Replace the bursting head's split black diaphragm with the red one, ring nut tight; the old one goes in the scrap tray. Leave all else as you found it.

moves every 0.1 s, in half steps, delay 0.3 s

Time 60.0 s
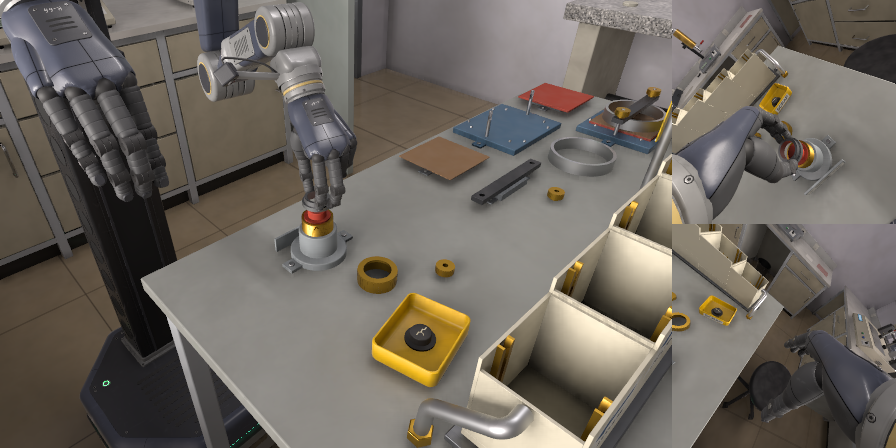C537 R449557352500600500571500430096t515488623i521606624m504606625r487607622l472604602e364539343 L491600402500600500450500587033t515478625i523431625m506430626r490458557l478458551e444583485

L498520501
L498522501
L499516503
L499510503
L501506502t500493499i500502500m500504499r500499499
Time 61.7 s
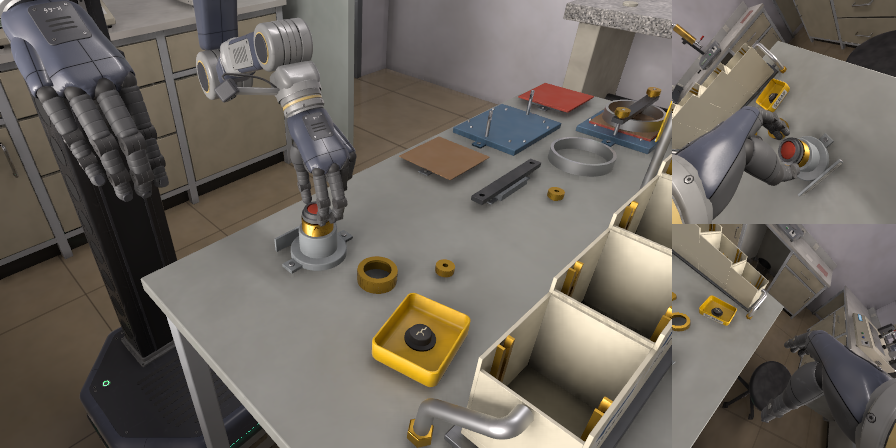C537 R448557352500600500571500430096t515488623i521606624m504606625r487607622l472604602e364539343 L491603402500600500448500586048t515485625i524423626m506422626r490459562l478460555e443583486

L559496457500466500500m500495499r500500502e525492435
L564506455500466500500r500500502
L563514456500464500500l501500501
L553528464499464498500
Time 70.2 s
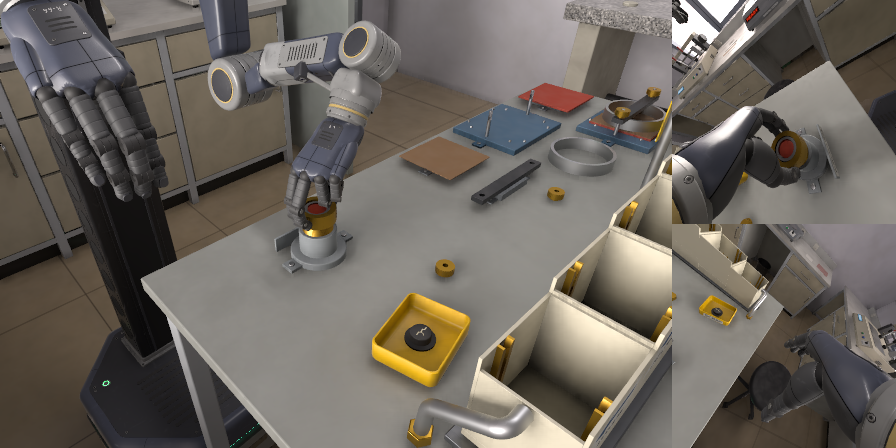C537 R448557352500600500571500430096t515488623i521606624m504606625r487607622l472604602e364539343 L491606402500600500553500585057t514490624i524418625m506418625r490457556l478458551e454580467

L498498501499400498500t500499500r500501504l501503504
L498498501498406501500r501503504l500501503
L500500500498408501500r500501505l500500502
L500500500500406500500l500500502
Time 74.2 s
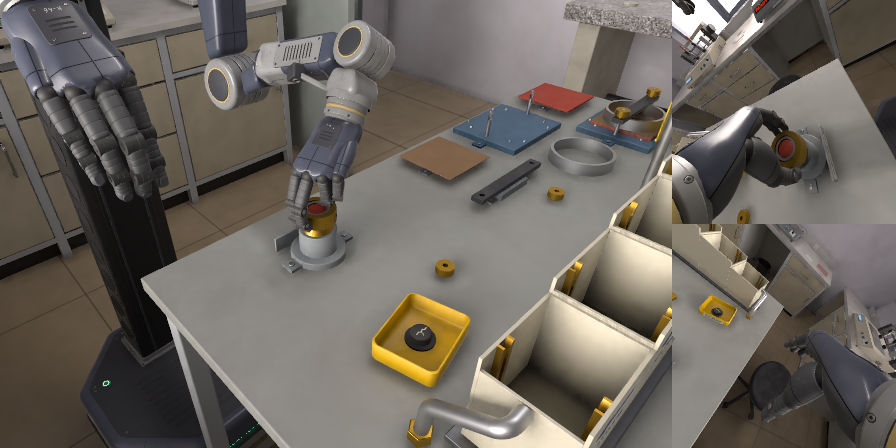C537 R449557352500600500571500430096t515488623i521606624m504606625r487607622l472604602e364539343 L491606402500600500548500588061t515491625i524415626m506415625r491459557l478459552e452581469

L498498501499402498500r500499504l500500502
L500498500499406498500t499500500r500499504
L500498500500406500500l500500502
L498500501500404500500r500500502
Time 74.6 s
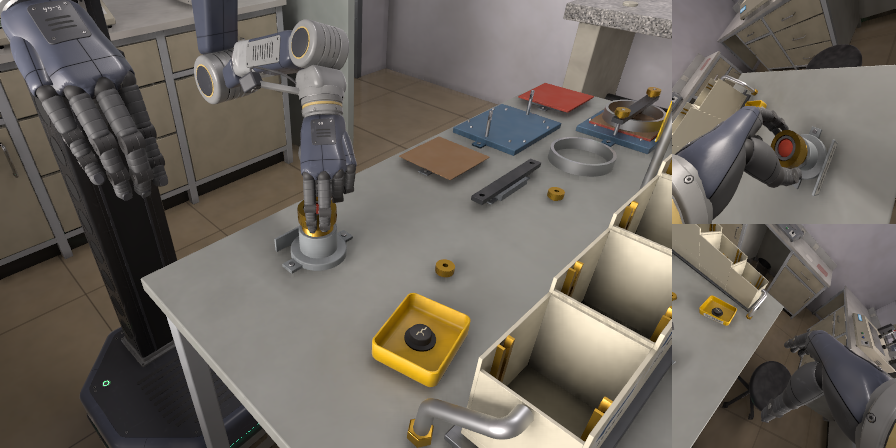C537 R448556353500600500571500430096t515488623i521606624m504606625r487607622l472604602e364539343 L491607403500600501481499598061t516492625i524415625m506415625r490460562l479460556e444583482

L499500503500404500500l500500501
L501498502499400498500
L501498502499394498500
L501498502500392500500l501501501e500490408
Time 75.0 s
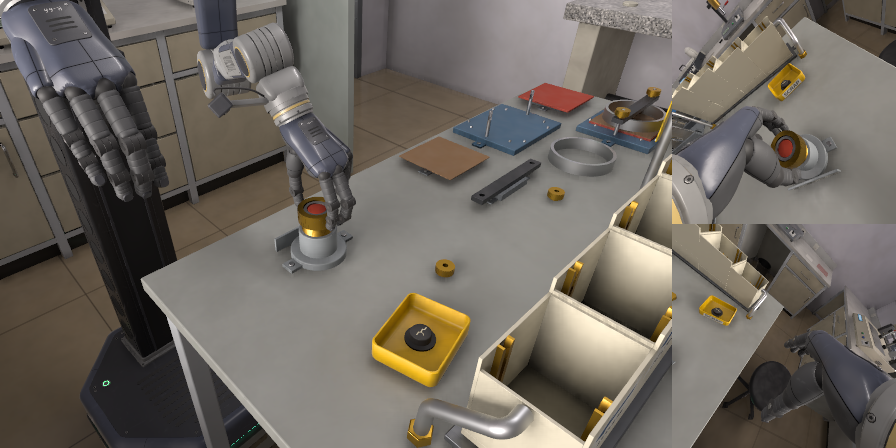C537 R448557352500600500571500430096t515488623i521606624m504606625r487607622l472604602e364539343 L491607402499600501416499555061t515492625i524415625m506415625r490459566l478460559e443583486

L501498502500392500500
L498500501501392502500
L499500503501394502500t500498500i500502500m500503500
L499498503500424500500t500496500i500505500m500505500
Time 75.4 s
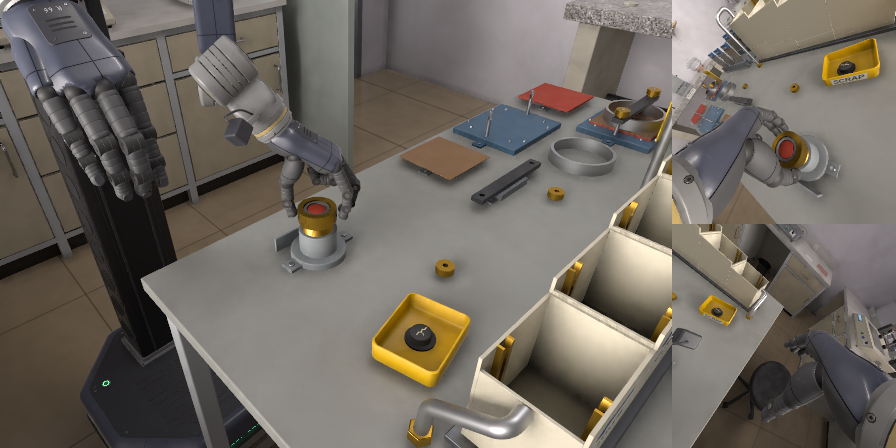C537 R448557352500600500571500430096t515488623i521606624m504606625r487607622l472604602e364539343 L491606402500600499403500477061t515492625i524415625m506415625r490459566l479461560e444581468

L499498503500464500500t500496500m500505500e494482462
L500500504501492502500t500496500i500505500m500501500
L500500504500510500500t500498500i499501500m500502500
L499500503500544500500t501490499i499505500m500506499r500500498l500499498
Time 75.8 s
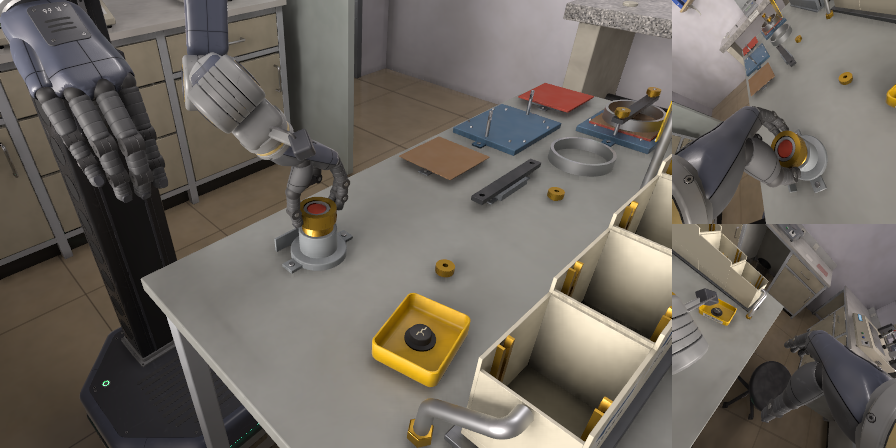C537 R448557352500600500571500430096t515488623i521606624m504606625r487607622l472604602e364539343 L491606402501600500429500430056t515489625i524418625m506418625r490460566l479461560e444576455

L499500503500582500500t501481498i499509499m500509498r500500497l501500497
L501500502500604500500t501478497i499511499m500511498
L501500502500608500500t501478496i499513498m500512497r500500497l501500497
L501500502498606501500r500500497
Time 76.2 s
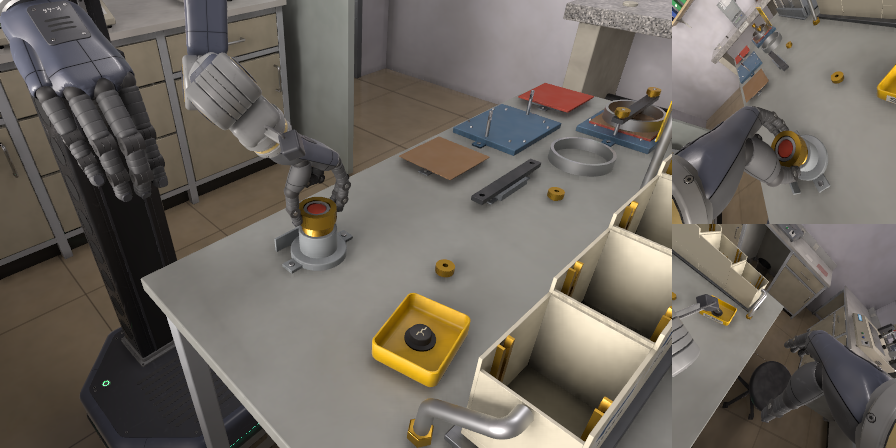C537 R448557352500600500571500430096t515488623i521606624m504606625r487607622l472604602e364539343 L491607402500600500415500447053t515487624i524419626m506419625r490459565l479461559e443577457

L499500503498606501500l500500498
L499498503500604500500r500500497l500500498
L499498503500600500500
L499500503500596500500t500478497r500499497l500499498
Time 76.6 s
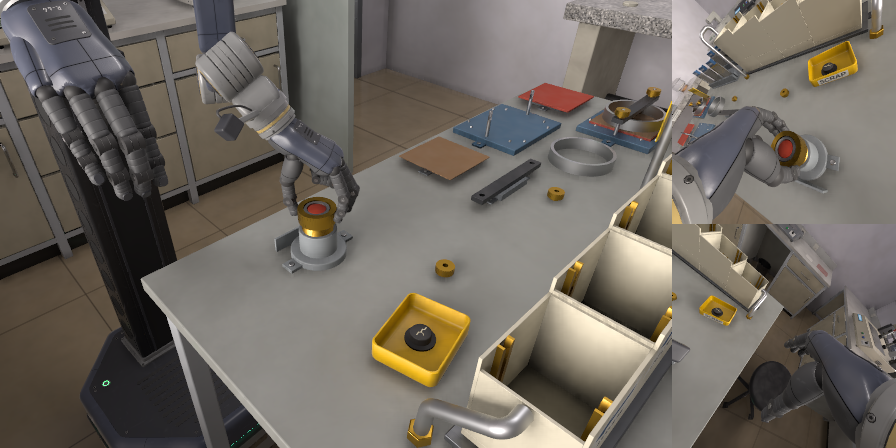C537 R448556352500600500571500430096t515488623i521606624m504606625r487607622l472604602e364539343 L491607402499600500403500525052t515487624i524420625m506420625r490460561l479461555e444582478

L499500503500594500500
L499498503500594500500
L499500503498594501500t500478496r499499498l500499499
L499500503499598503500
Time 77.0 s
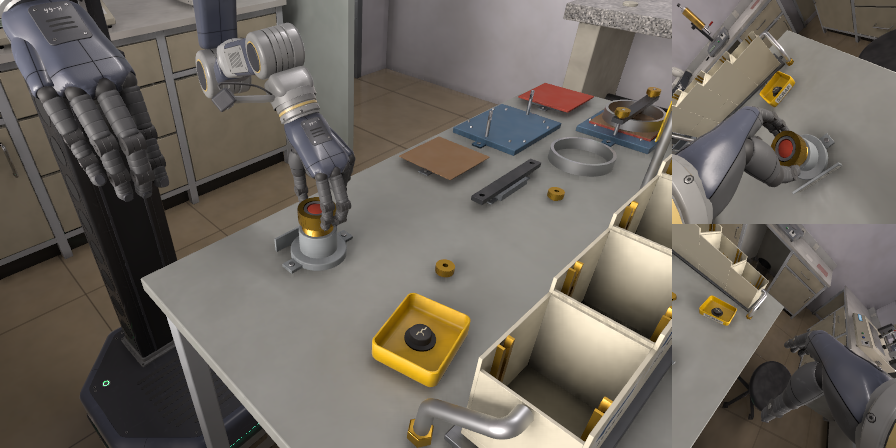C537 R448557352500600500571500430096t515488623i521606624m504606625r487607622l472604602e364539343 L491607402500600501454500589052t515487624i524420625m506420625r490459558l479460553e442583487

L499498503500602500500
L501498502500594500500t500484498i499508499m500508499e544484418
L501498502500554500500t500495500i500502500m500502500
Lt500501500i500499500m500499500r500500501
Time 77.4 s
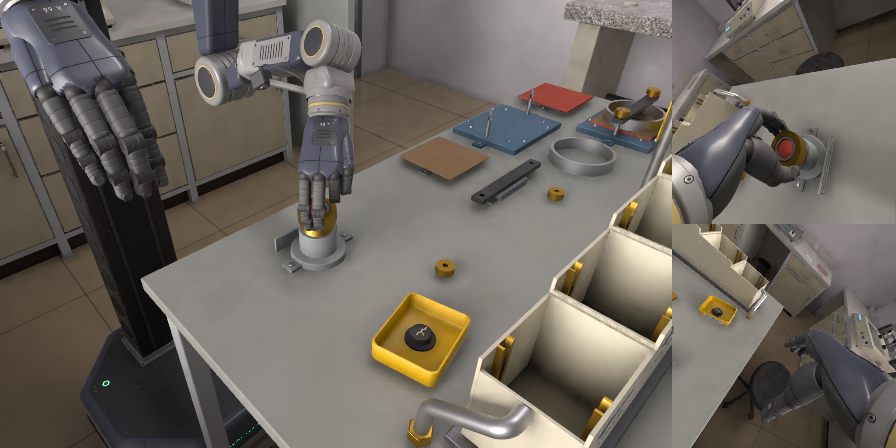C537 R448557352500600500571500430096t515488623i521606624m504606625r487607622l472604602e364539343 L491607402500600500526500597052t515487624i524420625m506420625r490458557l478459552e448582474

Lt500502500i500498500m500498500
L499498503500498500500t499503500i500497500m500497500
Lt500503500i500497500m500497500
Lm500497500
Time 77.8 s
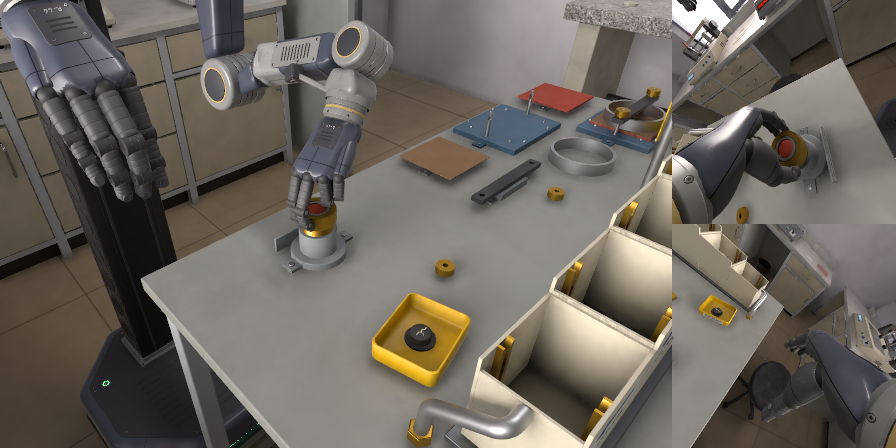C537 R448557352500600500571500430096t515488623i521606624m504606625r487607622l472604602e364539343 L491607402500600500548500588056t515489625i524418625m506418625r490458557l478459552e451580468

L499500503500490500500m500499500r500501503l500500502
L499500503500450500500r500501504l500501503
L499500503500412500500
L500500504500402500500l501502503
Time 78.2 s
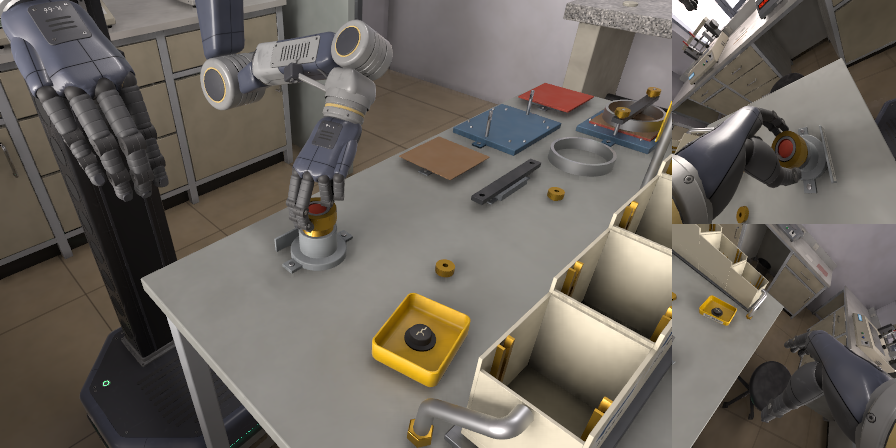C537 R448557352500600500571500430096t515488623i521606624m504606625r487607622l472604602e364539343 L491606402500600500547500588061t515491625i524416625m506415625r490458558l478459552e451580468

L499498503499402498500r500500502l501501503
L500498500499404498500r500500502l501501503
L500500500500408500500r500500502
L498500501498406501500r500500502l500500502
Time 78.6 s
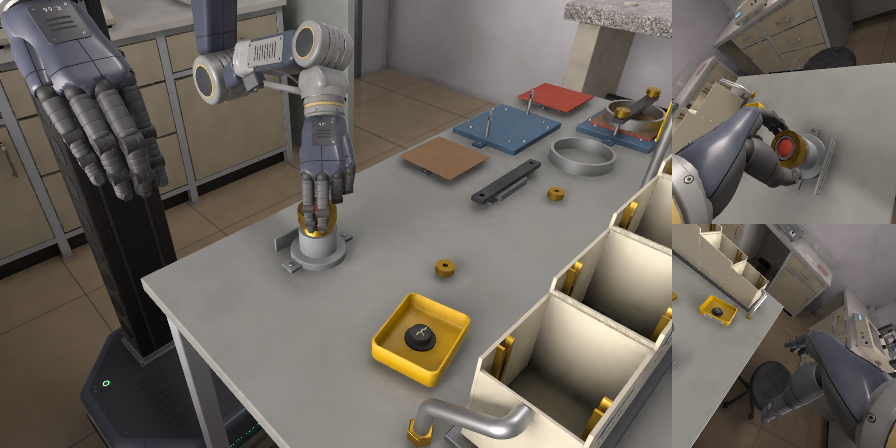C537 R448556352500600500571500430096t515488623i521606624m504606625r487607622l472604602e364539343 L491607403500600501486499599061t515492625i524416625m506416625r490459561l478461556e444583480

L498500501499404498500r500500502
L500498500499402498500r500500502
L501498502500396500500
L501500502500392500500
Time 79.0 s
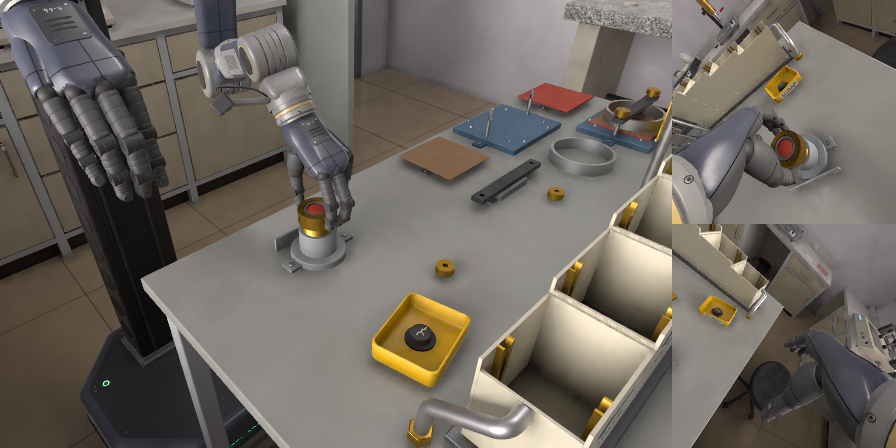C537 R449557352500600500571500430096t515488623i521606624m504606625r487607622l472604602e364539343 L491607402500600500425500566061t515492625i524416625m506416625r490460564l479461558e442583488

L501500502500392500500
L501498502501394502500e494476396
L499498503501394502500
L497498503501412502500t500495500i500505500m500505500
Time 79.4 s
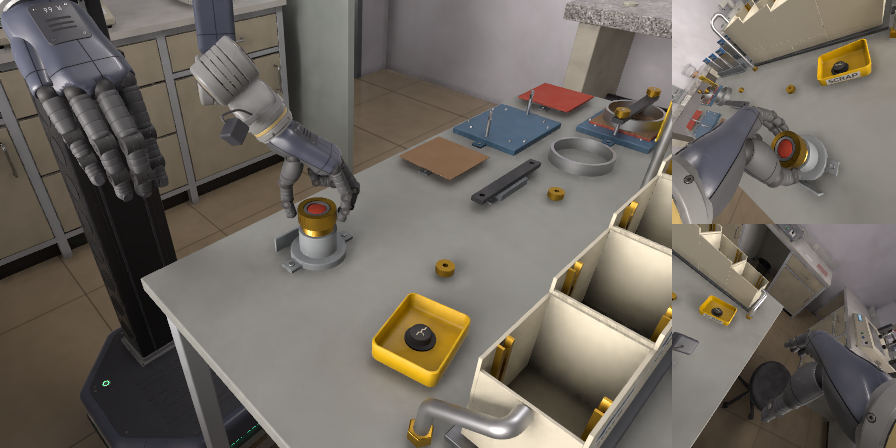C537 R448557352500600500571500430096t515488623i521606624m504606625r487607622l472604602e364539343 L491607402500600499400500493061t515492625i524416625m506416625r490460566l478461559e444582475

L499498503502448499500
L501500504500480500500i500505500m500505500
L500500504500502500500t500501500i499500500m500500499
L499500503500530500500t500493499i499503500m500503499
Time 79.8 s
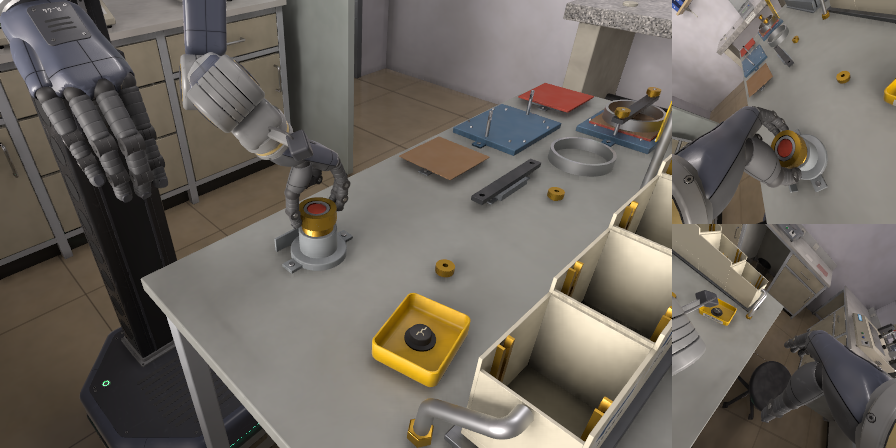C537 R448557352500600500571500430096t515488623i521606624m504606625r487607622l472604602e364539343 L491607402501600500430500429056t515489625i524418625m506418626r490460566l478461559e443575453

L499500503500568500500t501484498i499507499m500507498r500500497l501499498
L501500502498596501500t501477496i499511498m500511498
L501500504500606500500i499511499r500500497l501499497
L500498504500608500500t500478496i499512499m500512498r500500497
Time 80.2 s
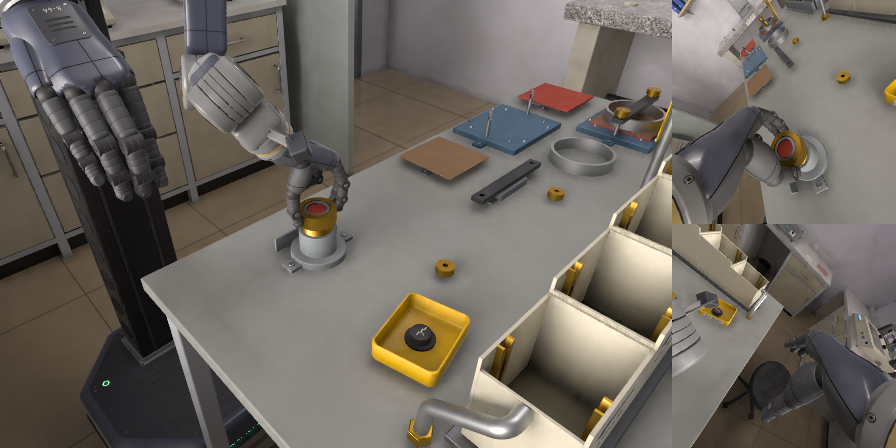C537 R448557352500600500571500430096t515488623i521606624m504606625r487607622l472604602e364539343 L491607402500600500415500447053t516487624i524419625m506419625r490460565l479461559e443578459

L501498502500606500500l500500498
L501500502500604500500r500500497l500500498
L499500503500600500500
L499500503500598500500m500511498r500499497l500499498
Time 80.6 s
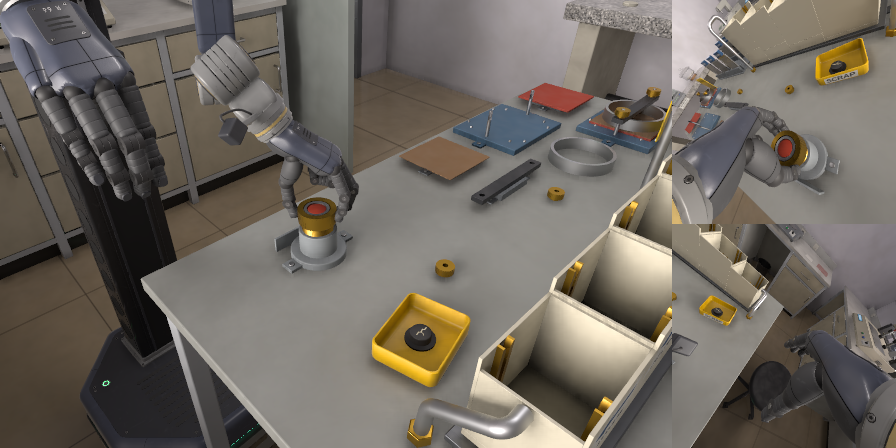C537 R448557352500600500571500430096t515488623i521606624m504606625r487607622l472604602e364539343 L491607402500600500403500525052t516487624i524420625m506420625r490459561l479460556e443583480

L499500503498596501500
L500500504499594503500
L501500502500594500500r500499498l500499498
L501500502500596500500
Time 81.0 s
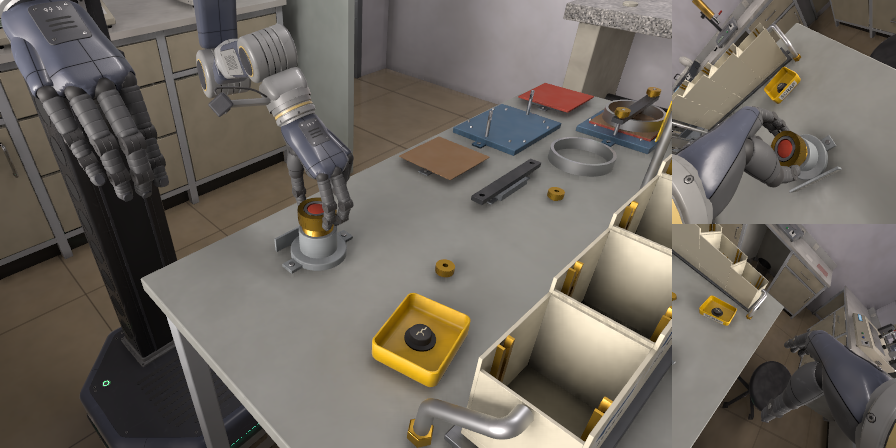C537 R448557352500600500571500430096t515488623i521606624m504606625r487607622l472604602e364539343 L491607402500600500447500585052t515487624i524420625m506420625r490459558l478459553e442583488

L499500503500600500500
L501500502501604502500t500480497i499510499m500510498r500499499e545486409
L501498502501574502500t500491499i500504499m500504499
Lt500501500i500499500m500499500r500500501
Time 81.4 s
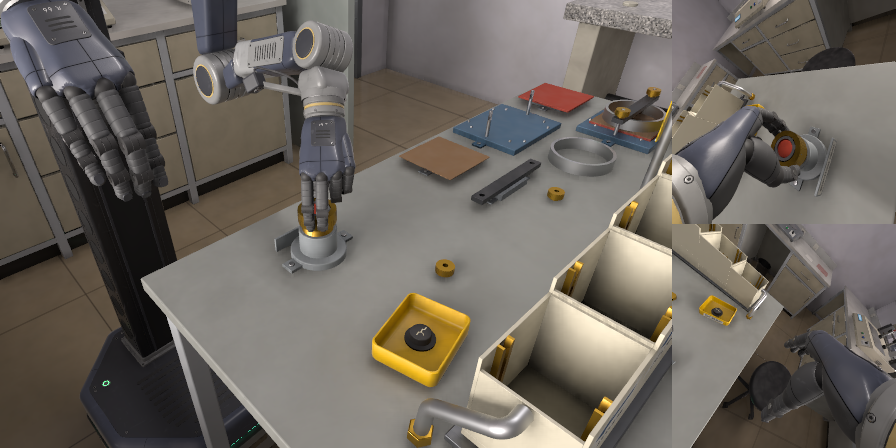C537 R448556352500600500571500430096t515488623i521606624m504606625r487607622l472604602e364539343 L491607402500600500507500600052t516487624i524420625m506420625r490458557l478458551e444583481

L499498503502502499500t499502500i500498500m500498500r500501501
Lt499503500i500497500m500497500
Lt499503500i500496500m500496500
Lm500497500
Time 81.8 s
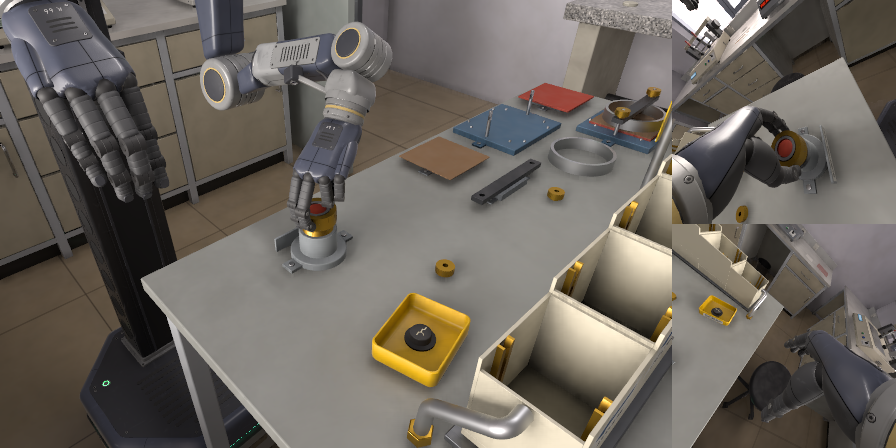C537 R448557352500600500571500430096t515488623i521606624m504606625r487607622l472604602e364539343 L491607402500600499546501589055t517489624i524419625m506418625r490458557l478458551e450581469

Lm500499500r500500502l501502502
L499500503500468500500i499500500l501502503
L499500503500424500500r500501506l501503504
L497500503500404500500l500501505
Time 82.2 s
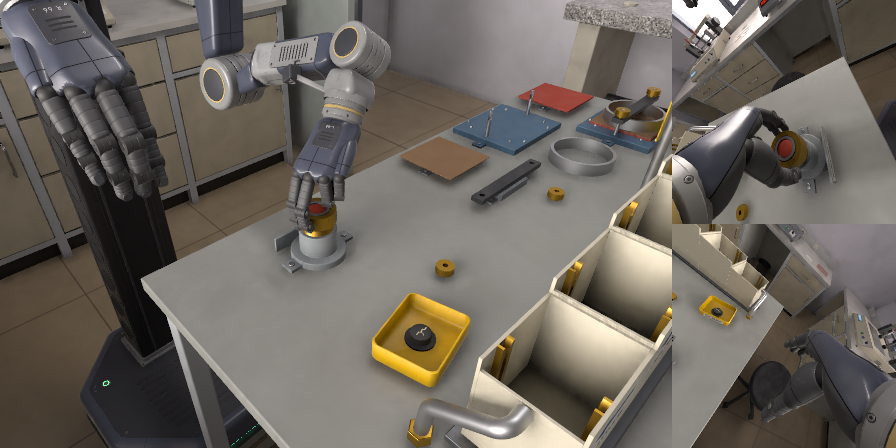C537 R448557352500600500571500430096t515488623i521606624m504606625r487607622l472604602e364539343 L491607402500600500546500589062t516491624i524415625m506415625r490458558l478459552e450581469

L497498503500402500500
L499498503500404500500r500500502l500500503
L500500500499406498500r500500502
L500500500497408499500l500500502
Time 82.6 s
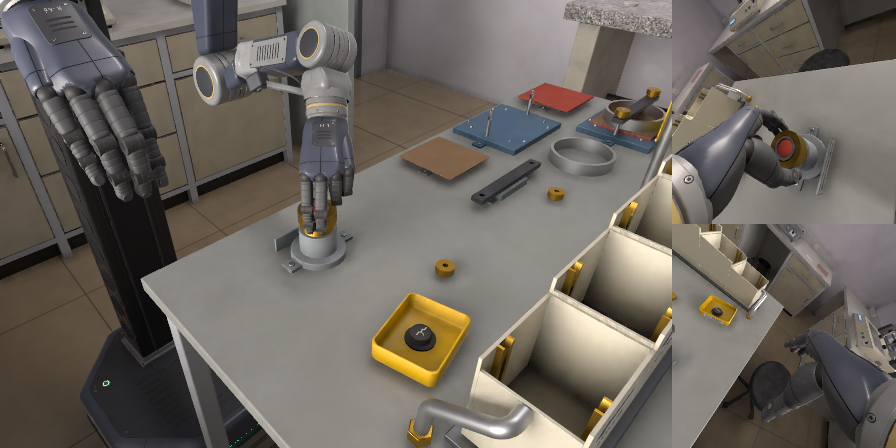C537 R448556352500600500571500430096t515488623i521606624m504606625r487607622l472604602e364539343 L491607403500600501483499599061t516492624i523415625m506415625r490459563l479461557e443583483

L500500500498406501500r500500502
L501498502500402500500
L501498502500398500500
L500498500500396500500
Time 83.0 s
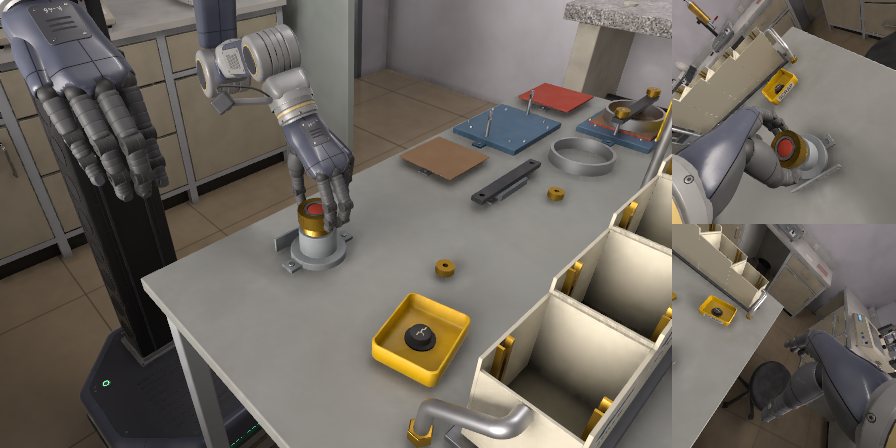C537 R449557352500600500571500430096t515488623i521606624m504606625r487607622l472604602e364539343 L491607402500600500429500571061t516492624i523415625m506415625r490459565l478461559e442583489

L498498501500394500500
L499498503502392499500e492480396
L501500504503392501500
L499500503501400502500t499495500i500504500m500504500
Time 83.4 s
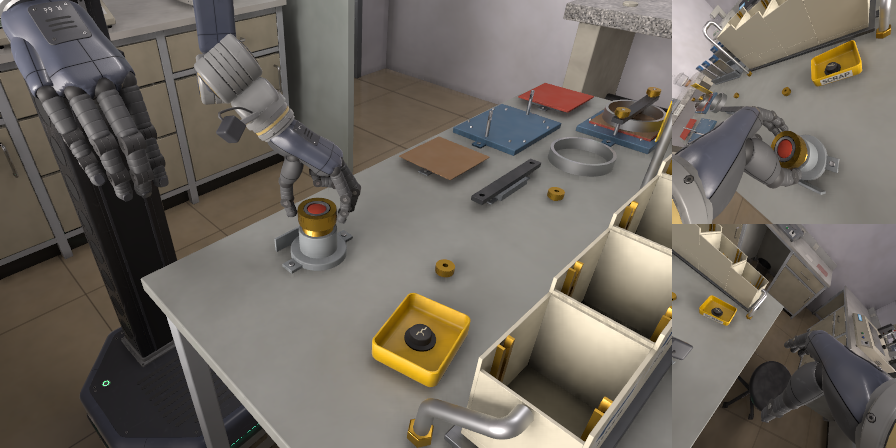C537 R448557352500600500571500430096t515488623i521606624m504606625r487607622l472604602e364539343 L491607402500600499400500501061t516492624i523415625m506415625r490460566l478461560e444582477

L499498503500434500500t499494500i500505500m500505500
L500498504500470500500
L500500504501496502500t500501500i500501500m501500500
L499500503501516502500t501492500i500503500m500503500r500500499l501500499
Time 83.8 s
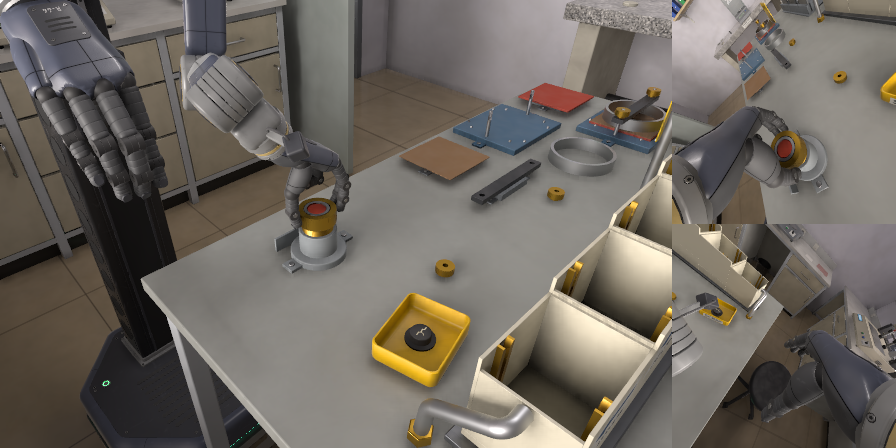C537 R448557352500600500571500430096t515488623i521606624m504606625r487607622l472604602e364539343 L491607402501600500426500432058t515490624i523417625m506417625r490459566l478461560e442577456

L499500503498552501500t501483498i500507499m500507498r500500497l501500497
L499500503498588501500t501477497i499510499m500510498
L501500504500604500500i499511499m500510498r500500497
L501500504500606500500t501478496i499512499m500512498r500500497l501500497
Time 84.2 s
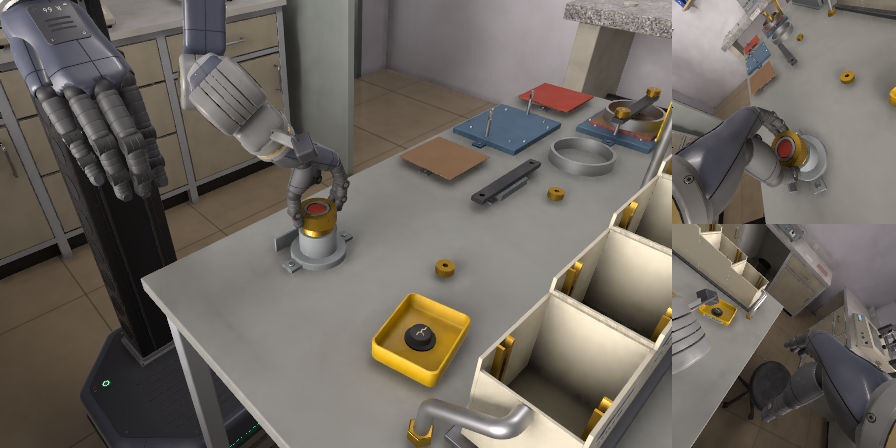C537 R448557352500600500571500430096t515488623i521606624m504606625r487607622l472604602e364539343 L491607402500600500424500435054t515488624i524419625m506418625r490459566l479461559e443576454

L501500502500606500500t501477496
L501500502500606500500m500511498r499500497
L499500503498604501500r499500497l500500498
L499500503498598501500
